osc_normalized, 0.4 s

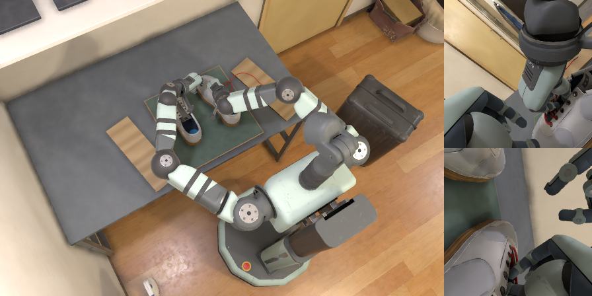R 585 -10 858, 12 -46 -88, 99 16 4, 2, tips 13 29 105, 13 50 105, 6 36 62, -8 34 55. L 608 72 920, 7 -28 -96, -33 90 -29, 9, tips 12 -24 105, 13 -55 106, 5 -36 62, -8 -34 55. Base. Camera -35 455 2260, 26 -23 -94, -52 -85 6

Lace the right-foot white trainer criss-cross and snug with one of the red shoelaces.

[0.003, -0.028, -0.055, 0.000, 0.000, 0.000, 0.97, 0.000, 0.000, 0.000, 0.000, 0.000, 0.000, 0.000, 0.000, 0.000, 0.000, 0.000, 0.000, 0.000, 0.000, 0.000, 0.000, 0.000, 0.000, 0.77, 0.000, 0.000, 0.000, 0.000, 0.000, 0.000, 0.000, 0.000, 0.000, 0.000, 0.000, 0.000, 0.000, 0.000, 0.000]
